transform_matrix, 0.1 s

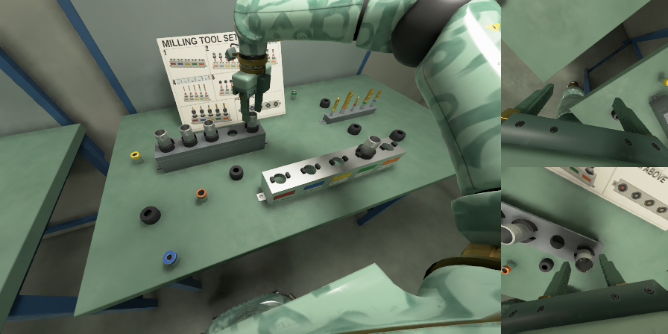R 611 -171 132, 0 1 -100, 59 -81 -1, 53. L 430 391 180, 0 0 -100, 66 -75 0, 110. Base. Camera 194 -25 421, 59 -20 -78, -32 -95 0
right matrix: 0.807 0.590 -0.001 0.611 0.590 -0.807 0.006 -0.171 0.003 -0.005 -1.000 0.132; gripper: 0.053
left matrix: 0.753 0.658 -0.002 0.430 0.658 -0.753 -0.002 0.391 -0.002 0.000 -1.000 0.180; gripper: 0.110
base: 0.000 0.000 0.000

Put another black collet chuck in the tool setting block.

right matrix: 0.806 0.591 -0.001 0.610 0.591 -0.806 0.005 -0.171 0.002 -0.005 -1.000 0.114
left matrix: 0.753 0.658 -0.002 0.430 0.658 -0.753 -0.002 0.392 -0.003 0.000 -1.000 0.180
